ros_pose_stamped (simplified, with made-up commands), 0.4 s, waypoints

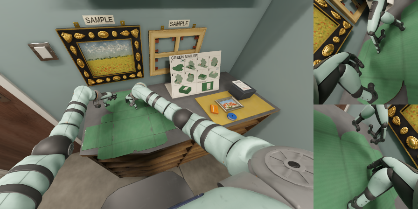R 628 -18 10, 0 -1 -100, 82 57 -1, 62, tips 12 -12 102, 13 90 104, 5 36 62. L 666 103 35, 9 -10 -99, -64 76 -14, 29, tips 13 -11 91, 13 -67 91, 5 -37 62. Base. Head -18 44. Camera 104 -26 564, 64 -22 -74, -31 -95 2
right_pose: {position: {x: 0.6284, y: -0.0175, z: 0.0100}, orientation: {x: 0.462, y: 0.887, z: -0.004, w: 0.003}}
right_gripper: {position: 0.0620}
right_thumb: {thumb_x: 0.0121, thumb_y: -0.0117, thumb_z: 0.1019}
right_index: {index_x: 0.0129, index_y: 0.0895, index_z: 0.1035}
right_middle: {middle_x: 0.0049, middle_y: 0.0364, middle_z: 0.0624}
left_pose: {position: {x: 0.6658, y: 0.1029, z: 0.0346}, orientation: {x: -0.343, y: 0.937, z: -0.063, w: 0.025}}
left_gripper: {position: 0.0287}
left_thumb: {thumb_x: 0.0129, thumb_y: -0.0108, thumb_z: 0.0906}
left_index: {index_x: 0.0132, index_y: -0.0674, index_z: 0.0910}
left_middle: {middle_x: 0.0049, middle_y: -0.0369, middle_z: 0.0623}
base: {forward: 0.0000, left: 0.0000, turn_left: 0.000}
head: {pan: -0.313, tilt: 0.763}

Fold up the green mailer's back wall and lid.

right_pose: {position: {x: 0.6267, y: -0.0180, z: -0.0067}, orientation: {x: 0.463, y: 0.887, z: 0.000, w: 0.002}}
right_gripper: {position: 0.0468}
right_thumb: {thumb_x: 0.0171, thumb_y: -0.0029, thumb_z: 0.1038}
right_index: {index_x: 0.0159, index_y: 0.0905, index_z: 0.1025}
right_middle: {middle_x: 0.0048, middle_y: 0.0364, middle_z: 0.0623}
left_pose: {position: {x: 0.6650, y: 0.1341, z: 0.0214}, orientation: {x: -0.339, y: 0.938, z: -0.063, w: 0.024}}
left_gripper: {position: 0.0285}
left_thumb: {thumb_x: 0.0135, thumb_y: -0.0110, thumb_z: 0.0900}
left_index: {index_x: 0.0134, index_y: -0.0674, index_z: 0.0908}
left_middle: {middle_x: 0.0049, middle_y: -0.0369, middle_z: 0.0622}
